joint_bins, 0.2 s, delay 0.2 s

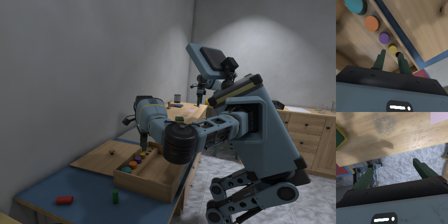R joints -52 89 110 123 104 -110 35, 357 -446 190, 0 0 -100, 0 -100 0, 110. L joints 114 63 -72 112 89 -100 88, 481 332 101, 1 0 -100, 64 -77 1, 35. Torso joints 300. Base. Camera 141 978 462, 32 -91 -25, -94 -34 5

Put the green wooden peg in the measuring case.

128 128 128 128 128 128 128 255 123 146 131 120 127 130 78 80 128 128 128 128
